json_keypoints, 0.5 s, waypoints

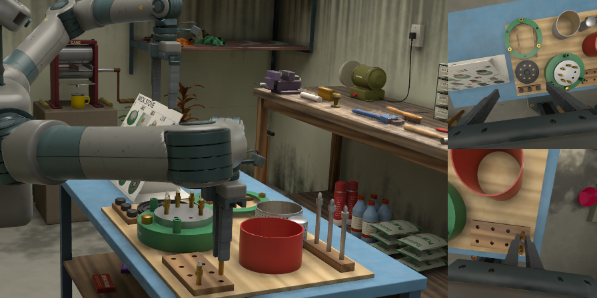R 483 -307 90, 1 0 -100, -1 -100 0, 15. L 546 259 325, 0 0 -100, 0 -100 0, 128. Base. Camera -115 -1632 646, 40 89 -22, 92 -40 4
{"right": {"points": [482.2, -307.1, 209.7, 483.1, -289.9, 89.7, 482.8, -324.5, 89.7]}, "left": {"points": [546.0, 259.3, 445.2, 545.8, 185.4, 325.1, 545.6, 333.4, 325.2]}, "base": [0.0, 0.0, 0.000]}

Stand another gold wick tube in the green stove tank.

{"right": {"points": [482.6, -210.2, 284.5, 485.1, -196.4, 164.5, 479.8, -224.0, 164.5]}, "left": {"points": [546.1, 260.1, 445.1, 546.0, 186.1, 325.1, 545.8, 334.1, 325.0]}, "base": [0.0, -0.1, 0.000]}
